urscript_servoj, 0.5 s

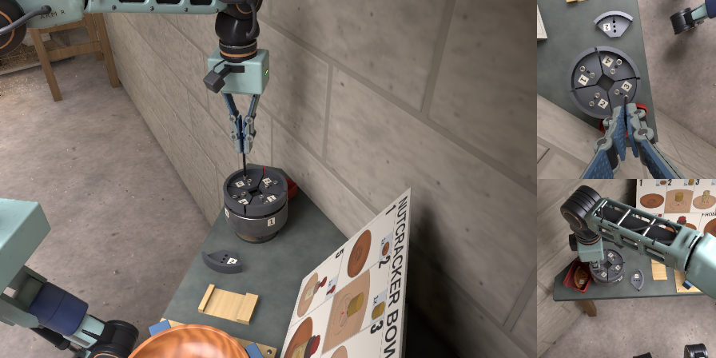R joints -4 35 43 78 -23 77 140, 498 287 190, 0 0 -100, -100 4 1, 4. Torso joints 242. Base. Camera 670 -415 674, -14 77 -62, 99 16 -1
servoj([-0.0697, 0.6023, 0.7518, 1.3541, -0.4015, 1.3410, 2.4375])
rq_move(248)
set_torso([0.242])
set_base([0.000, 0.000, 0.0000])

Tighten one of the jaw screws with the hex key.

servoj([0.0202, 0.6521, 0.9288, 1.3524, -0.5135, 1.3884, 1.6520])
rq_move(255)
set_base([0.000, 0.000, 0.0001])
